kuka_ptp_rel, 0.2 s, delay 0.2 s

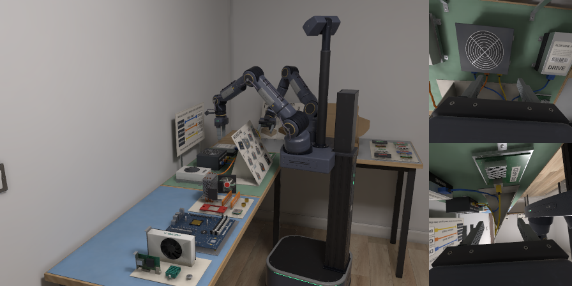R joints 18 42 -15 103 43 78 25, 386 -188 155, -13 90 -41, -99 -15 0, 75. L joints -17 47 -8 78 -15 62 28, 549 118 176, -3 0 -100, 15 -99 0, 75. Torso joints 589. Base. Camera -501 2105 748, 47 -84 -26, -88 -48 -2

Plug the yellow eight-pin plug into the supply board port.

END
